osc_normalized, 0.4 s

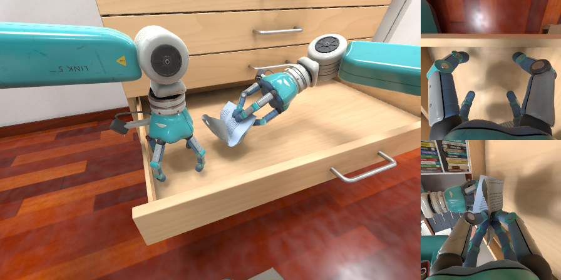R 466 -212 383, 1 86 -51, -71 -35 -61, 4, tips 0 -10 125, 7 0 123, 0 7 123, -10 0 124. L 455 -58 318, -1 1 -100, 70 71 0, 93, tips 0 53 123, 53 0 123, 0 -53 123, -53 0 123. Camera 164 -29 606, 72 -27 -64, -34 -94 0

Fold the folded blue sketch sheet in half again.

[-0.079, 0.123, -0.146, -0.043, 0.002, -0.215, 1.00, 0.000, 0.000, 0.000, 0.000, 0.000, 0.000, 0.000, 0.000, 0.000, 0.000, 0.000, 0.000, 0.000, 0.000, 0.000, 0.000, 0.000, 0.000, -0.47, 0.000, 0.000, 0.000, 0.000, 0.000, 0.000, 0.000, 0.000, 0.000, 0.000, 0.000, 0.000]
